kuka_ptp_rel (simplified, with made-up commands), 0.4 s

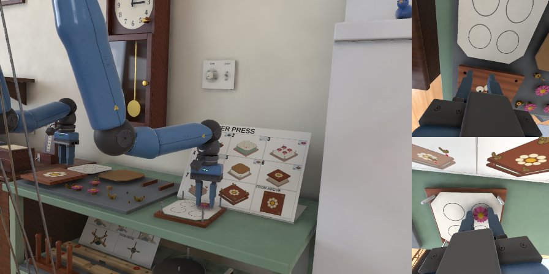R joints 18 11 86 0 -97 -33, 482 -343 776, -1 0 -100, 27 -96 -1, 32. L joints 14 12 91 0 -103 -14, 495 318 813, 0 0 -100, -1 -100 0, 35. Torso joints 687. Base. Camera -423 -821 1105, 87 47 -12, 48 -88 5

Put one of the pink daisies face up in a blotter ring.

R: PTP_REL {A1 -0.02, A2 -0.21, A3 -0.80, A4 -0.06, A5 1.35, A6 0.50}
R: GRIP(30.4)
